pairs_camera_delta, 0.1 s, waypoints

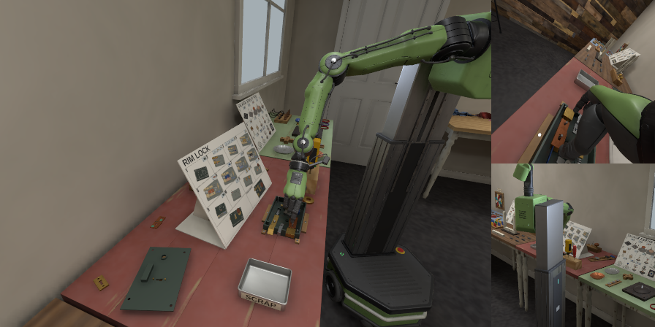R 165 161 773, -3 88 47, -34 43 -83, 46, tips 15 5 125, 15 88 125, 6 44 75, -10 40 66. Base. Camera 550, 3 -89 -45

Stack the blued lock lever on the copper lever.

position x=-35 y=-23 z=-6 rotation rx=-0.4 ry=+0.0 rz=+0.0 grip=+2 thumb thumb_x=+0 thumb_y=-2 thumb_z=+0 index index_x=+0 index_y=+1 index_z=+0 middle middle_x=+0 middle_y=+0 middle_z=-1 ring ring_x=+0 ring_y=+0 ring_z=+0 | base forward=+0 left=+0 turn_left=+0.0
